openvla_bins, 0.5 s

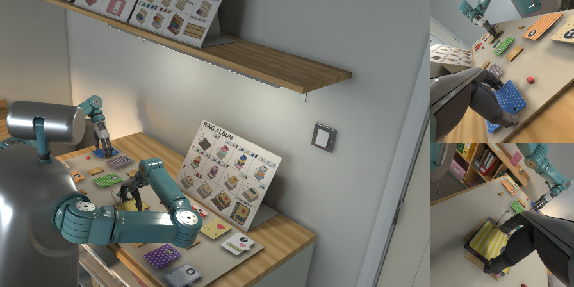R -314 227 1670, -5 90 44, -70 -35 63, 88, tips 15 -4 124, 21 99 125, 5 98 125. L -519 38 2040, -8 90 43, -65 -38 66, 73, tips 15 -3 124, 21 -91 126, 4 -91 125. Base. Camera 1005, 8 -89 -44

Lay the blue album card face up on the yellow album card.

146 102 106 128 128 128 232 128 128 128 128 127 128 128 128 128 137 120 106 128 128 128 153 128 128 128 128 128 128 128 128 128 128 128 128
